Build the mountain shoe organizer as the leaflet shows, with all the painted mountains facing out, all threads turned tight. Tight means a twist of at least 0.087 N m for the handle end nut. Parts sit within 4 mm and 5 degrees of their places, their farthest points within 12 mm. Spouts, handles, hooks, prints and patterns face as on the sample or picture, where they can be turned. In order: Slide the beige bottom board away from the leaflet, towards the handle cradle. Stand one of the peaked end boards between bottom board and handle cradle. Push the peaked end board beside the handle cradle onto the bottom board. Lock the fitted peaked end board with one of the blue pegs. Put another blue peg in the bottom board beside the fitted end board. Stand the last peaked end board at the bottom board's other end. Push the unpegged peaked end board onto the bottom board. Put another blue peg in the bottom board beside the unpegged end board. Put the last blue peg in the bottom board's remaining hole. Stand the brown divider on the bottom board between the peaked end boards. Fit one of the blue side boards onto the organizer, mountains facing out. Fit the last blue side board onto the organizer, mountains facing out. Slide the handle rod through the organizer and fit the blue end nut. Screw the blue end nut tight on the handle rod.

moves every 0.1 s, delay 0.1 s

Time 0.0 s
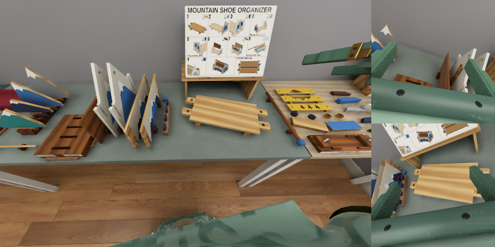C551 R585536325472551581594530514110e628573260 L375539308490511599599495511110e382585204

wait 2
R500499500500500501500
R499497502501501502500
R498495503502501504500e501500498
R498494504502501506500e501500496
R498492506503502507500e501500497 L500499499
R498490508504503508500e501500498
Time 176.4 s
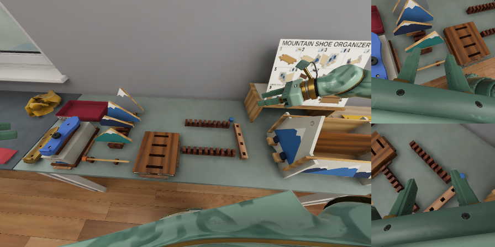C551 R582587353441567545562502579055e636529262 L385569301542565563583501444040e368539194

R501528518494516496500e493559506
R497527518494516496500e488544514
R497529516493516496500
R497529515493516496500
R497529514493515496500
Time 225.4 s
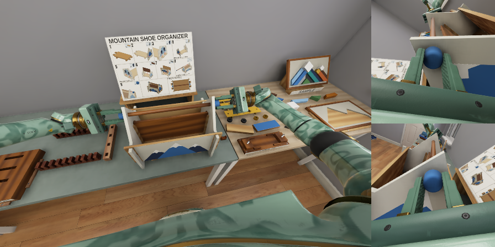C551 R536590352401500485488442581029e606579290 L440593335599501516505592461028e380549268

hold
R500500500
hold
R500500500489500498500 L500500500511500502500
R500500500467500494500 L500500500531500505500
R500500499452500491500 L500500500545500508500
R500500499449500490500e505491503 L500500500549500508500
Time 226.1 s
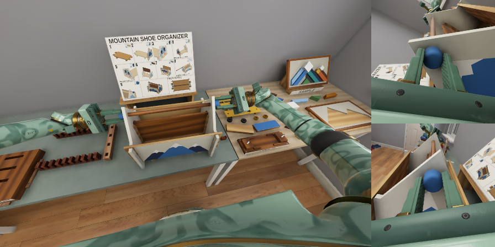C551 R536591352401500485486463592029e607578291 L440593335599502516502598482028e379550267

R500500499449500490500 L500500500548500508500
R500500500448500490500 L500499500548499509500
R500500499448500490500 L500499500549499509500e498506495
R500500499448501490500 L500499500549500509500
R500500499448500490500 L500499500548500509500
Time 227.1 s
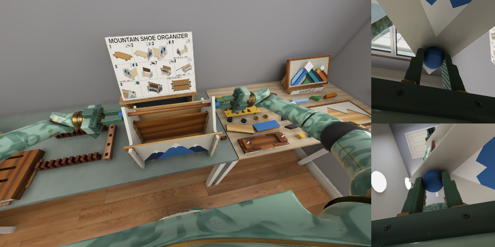C551 R536590352401499485500600491029e610571293 L440593335599502516484486598028e378560261

R500500499448500490500 L500499499548500508500
R501500499448500490500 L500499500549500509500
R501500499448500489500e503489505 L500500499549500509500
R500500499448499489500 L500500499548500508500
R500500499448499490500 L500499499548500509500
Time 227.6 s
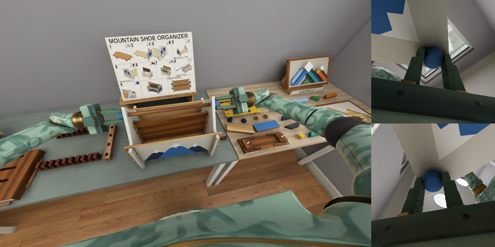C551 R536590352401499486512545411029e611567294 L440593335599501517494411545028e379565259

R501500499448500490500 L500499499549500509500
R501500499449500490500 L500500499549500509500e502506498
R500500499449500490500 L499500500549500509500
R500500499448500490500 L499500500548500509500
R501500499448500490500 L500500499548500509500
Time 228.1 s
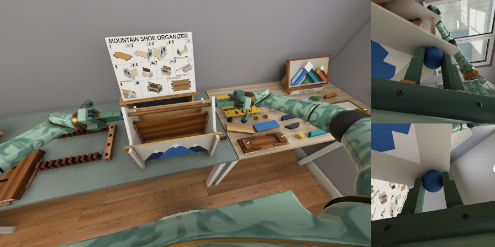C551 R536590352401500486512448416029e611563296 L440593335599501516509411455028e380569258

R501500499448500490500 L500499499549500509500
R501500499448500490500 L500500499549500509500
R501500499448500490500 L499500500549500509500e502505498
R501500499448500490500 L499500500549500509500
R501500499460500492500 L499499499537499507500
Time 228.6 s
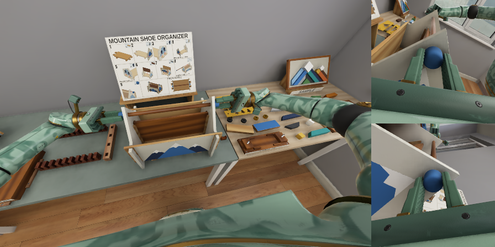C551 R535590352401500486500400500029e611559298 L440593335599501516516486402028e381573256

R501501499481500496500 L499499499517499503500
hold
hold
R501501499500500500511 L499500500500500500512
hold
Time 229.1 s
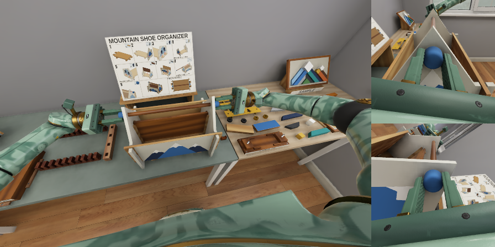C551 R535590352401500485495407536029e611558299 L440593335599502516516520403028e382575256

hold
hold
hold
hold
R500499500522500504500e500499501 L501499500478500496500
R500499500543499507500 L501499500455500491500
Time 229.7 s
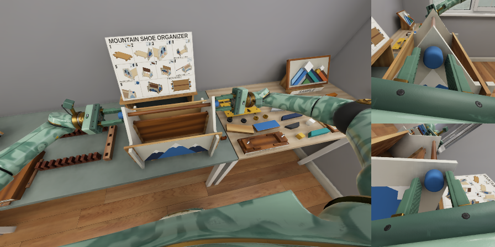C551 R536591352401500485495405532040e611558299 L440593335599502516516515402040e382574256

R500499500550499509500 L500499499448500490500
R500499499550500509500 L500500499448500491500
R500499499550500509500 L500500500448500491500e496489503
R500500500550500509500 L500500499448500491500
R500500500550499510500 L500499500448500491500
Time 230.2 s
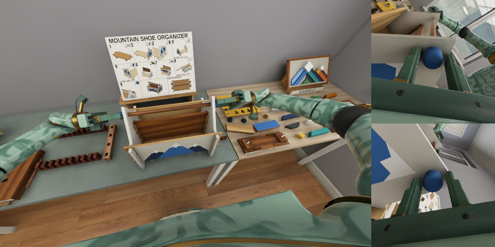C551 R536590352401500485508420441040e611560297 L440593335599501516512425435040e380570257

R500499499550499509500 L500500500448500491500
R500499499550500509500 L500500500447500490500
R500499500550500509500 L500499499448500490500
R500500500550500509500 L500499499448500491500
R500500500550500509500 L500500499447500491500e497488504
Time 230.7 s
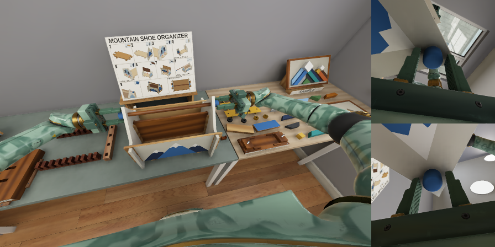C551 R536590352401501485515504401040e611565295 L440593335599501516496404529040e379566259

R500500499550499509500 L500500500447500491500
R500499499549499509500 L500499500448500491500
R500499500550500510500 L501499499448500490500
R500500500550500510500e498504498 L500499499448500490500
R500500500550500509500 L500500500448500491500
